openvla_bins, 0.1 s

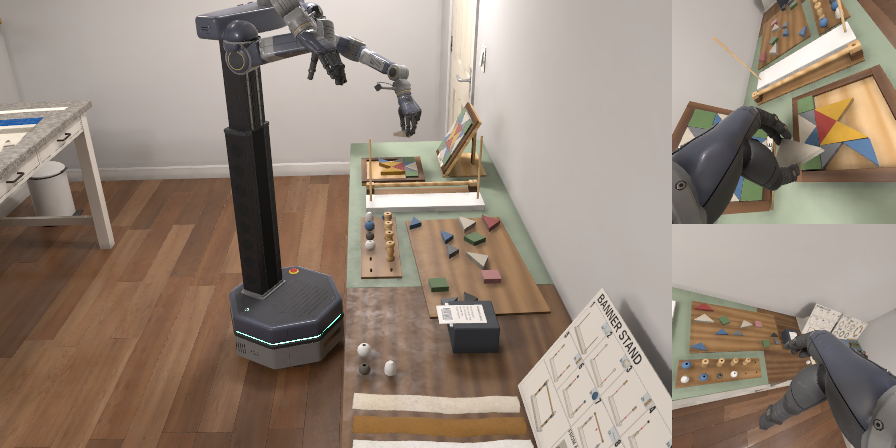R -27 -422 1855, 7 90 44, 80 21 -56, 96, tips 15 -12 123, 21 106 124, 4 106 125, -13 107 122, -28 104 102. L 285 -376 2594, 4 89 46, -34 -42 84, 38, tips 15 -20 124, 24 -73 125, 6 -73 125, -10 -42 56, -22 -41 51. Base. Camera 1009, -4 -89 -46

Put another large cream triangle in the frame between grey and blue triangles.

128 128 128 128 128 128 255 128 128 128 128 128 128 128 128 128 128 128 128 128 128 128 118 137 133 129 140 134 62 128 128 128 128 128 128 128 128 128 128 128 128 128 128 128 128 128 128
